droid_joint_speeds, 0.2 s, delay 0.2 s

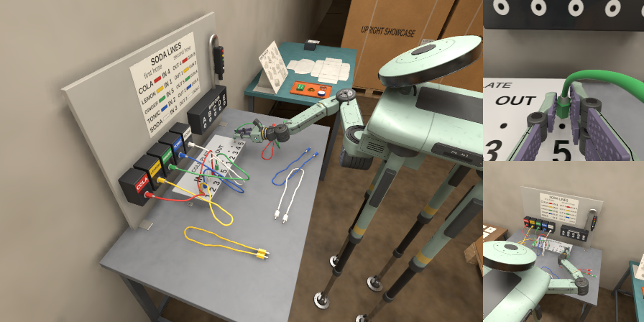R joints 70 101 -104 131 4 -46 -81, 813 5 101, 94 20 -27, 21 -98 1, 15. Torso joints 618. Base. Camera 170 938 915, 41 -62 -66, -84 -55 -1

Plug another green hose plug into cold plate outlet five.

[-0.10, 0.31, 0.07, -0.09, 0.68, 0.09, -0.23, 1.00, -0.004, 0.000, 0.000, 0.00]
